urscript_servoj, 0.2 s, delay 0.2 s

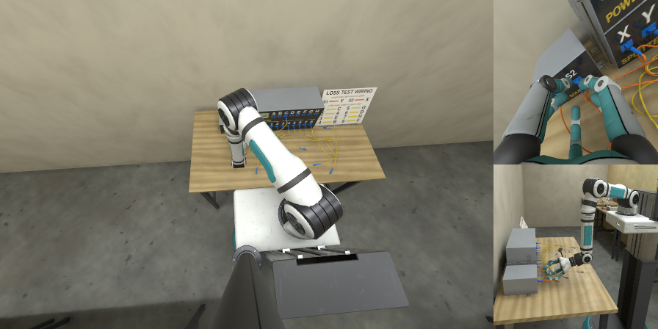R joints -31 72 110 -148 72 4, 619 193 79, 95 -1 -33, -33 5 -94, 49, tips 0 -22 149, 20 -6 147, 21 29 149, -23 32 146, -22 -6 146. Torso joints 867. Base. Camera 3 184 950, 41 -3 -91, -8 -100 0
servoj([-0.5463, 1.2522, 1.9185, -2.5884, 1.2647, 0.0625])
rq_move(176)
set_thumb([0.000, -0.022, 0.149])
set_index([0.020, -0.006, 0.147])
set_middle([0.021, 0.029, 0.149])
set_ring([-0.023, 0.032, 0.146])
set_little([-0.022, -0.006, 0.146])
set_torso([0.867])
set_base([0.000, 0.000, 0.0000])

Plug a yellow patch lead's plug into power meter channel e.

servoj([-0.5544, 1.2400, 1.9412, -2.5800, 1.2746, 0.0680])
set_thumb([0.000, -0.019, 0.147])
set_index([0.021, -0.007, 0.146])
set_middle([0.023, 0.032, 0.146])
set_ring([-0.023, 0.031, 0.146])
set_little([-0.021, -0.006, 0.146])
